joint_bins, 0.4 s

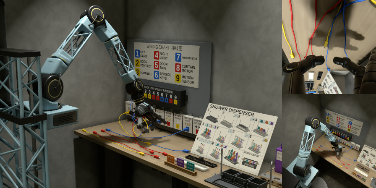R joints -13 42 -27 121 -13 11 0, 630 -186 82, 12 -35 -93, 99 12 8, 23, tips 0 -25 157, 30 125 157, 0 22 160, -30 125 157. Torso joints 511. Base. Camera -884 -1632 700, 69 70 -18, 71 -70 0

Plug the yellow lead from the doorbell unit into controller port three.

110 148 115 126 140 124 151 39 128 128 128 128 128 128 128 128 128 128 128 128 128 128 128 128
